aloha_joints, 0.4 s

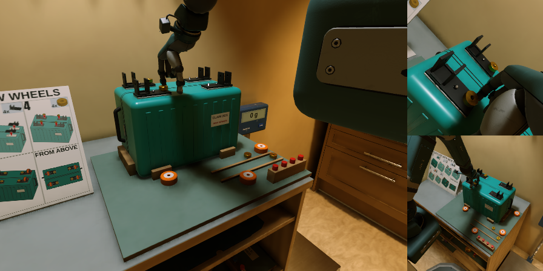R joints 2 37 118 -10 0, 587 -5 267, -3 0 -100, 100 -4 -3, 44, tips 15 7 124, 14 89 125, 6 43 74. Torso joints 853. Base. Camera 57 334 399, 69 -60 -41, -65 -76 1
[0.039, 0.650, 2.055, -0.181, 0.003, 0.46, 0.015, 0.007, 0.124, 0.014, 0.089, 0.125, 0.006, 0.043, 0.074, 0.853, 0.000, 0.000, 0.000]

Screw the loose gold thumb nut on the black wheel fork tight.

[0.033, 0.669, 2.019, -0.185, -0.133, 0.40, 0.015, 0.013, 0.124, 0.015, 0.088, 0.125, 0.006, 0.044, 0.073, 0.853, 0.000, 0.000, 0.001]
